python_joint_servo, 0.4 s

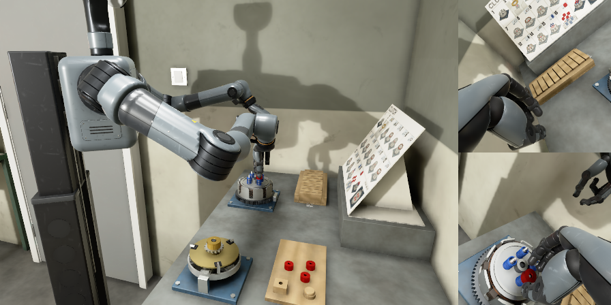R joints 49 41 -59 104 68 -56 -11, 533 20 126, 1 -1 -100, 26 96 -1, 27, tips 17 25 124, 26 69 125, 6 69 125, -13 40 67. L joints 29 54 -23 104 60 -68 4, 625 254 204, 0 1 -100, -86 51 0, 13, tips 17 -32 124, 25 -62 124, 6 -61 124, -13 -40 66. Torso joints 715. Base. Camera 194 -963 524, 22 93 -30, 97 -23 -1
right.servo_j([0.849, 0.710, -1.033, 1.821, 1.186, -0.979, -0.185])
right.gripper.move(0.027)
right.move_thumb(0.017, 0.025, 0.124)
right.move_index(0.026, 0.069, 0.125)
right.move_middle(0.006, 0.069, 0.125)
right.move_ring(-0.013, 0.040, 0.067)
left.servo_j([0.509, 0.946, -0.405, 1.816, 1.045, -1.185, 0.071])
left.gripper.move(0.013)
left.move_thumb(0.017, -0.032, 0.124)
left.move_index(0.025, -0.062, 0.124)
left.move_middle(0.006, -0.061, 0.124)
left.move_ring(-0.013, -0.040, 0.066)
torso.move(0.715)
base.move(0.000, 0.000, 0.000)

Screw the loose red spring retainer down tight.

right.servo_j([1.050, 0.509, -1.008, 1.371, 1.747, -1.377, -1.246])
right.move_thumb(0.017, 0.024, 0.123)
right.move_middle(0.006, 0.069, 0.124)
left.servo_j([0.509, 0.946, -0.405, 1.815, 1.046, -1.185, 0.070])
